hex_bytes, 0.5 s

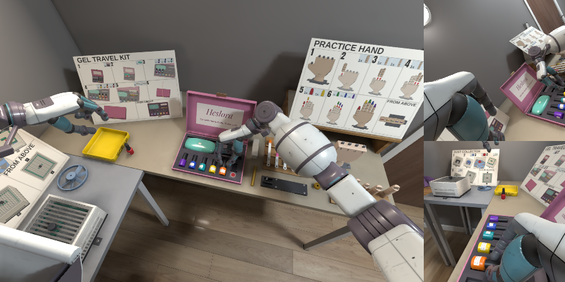R 53 707 403, -16 85 -50, -95 0 30, 2, tips 22 43 152, 24 75 154, 9 56 79. L -358 478 410, 31 91 29, -67 42 -61, 19, tips 21 -30 153, 23 -85 155, 8 -54 93. Base. Head 13 54. Camera 743, 0 81 58, 100 0 0

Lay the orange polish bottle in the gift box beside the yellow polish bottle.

800800800800800800EEF8017BD7FE7FF8247F4800800800800800800800800800D81800800800800800800800800800800800800800800
